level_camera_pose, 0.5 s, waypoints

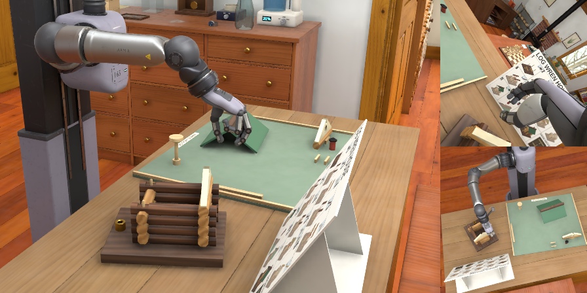R 27 431 1090, 0 100 2, 99 0 -16, 23, tips 13 21 104, 20 58 105, 5 57 105, -9 34 55. Base. Camera 643, 1 38 92, 100 -2 0
R507608522500600502599500484023t500500500i500500500m500500500r500500500 B500500500

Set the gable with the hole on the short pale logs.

R527608551500600502594500466022i500499500
